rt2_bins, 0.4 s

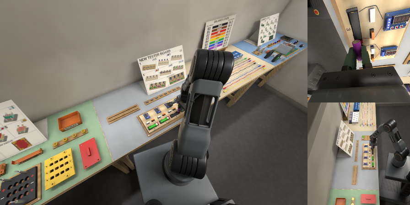R 384 -193 72, 0 0 -100, 98 21 0, 17. Base. Head -19 53. Camera 10 142 746, 57 -20 -80, -32 -95 0

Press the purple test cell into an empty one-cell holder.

0 122 160 120 128 128 128 255 128 128 128 128 128
